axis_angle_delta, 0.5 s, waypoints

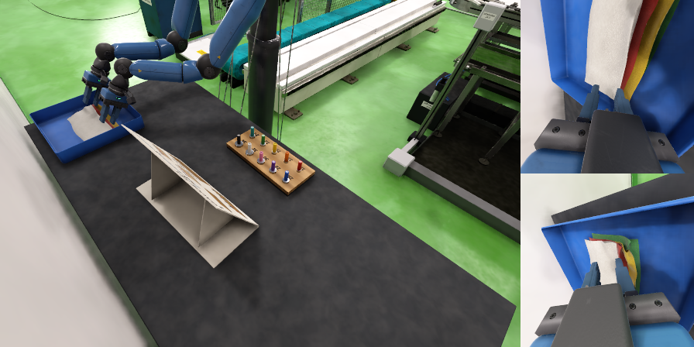R 684 -199 63, 60 6 -80, -79 -8 -61, 30. L 667 -27 63, 60 5 -80, -79 -8 -60, 30. Base. Camera 754 1064 786, -43 -51 -75, -79 61 3

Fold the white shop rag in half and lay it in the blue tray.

right position: -7.2 -0.8 9.8; rotation: 0.51 0.84 -0.20 0.3
left position: -7.3 -0.6 9.8; rotation: 0.35 -0.54 0.76 0.1
base: 0.0 0.0 0.0
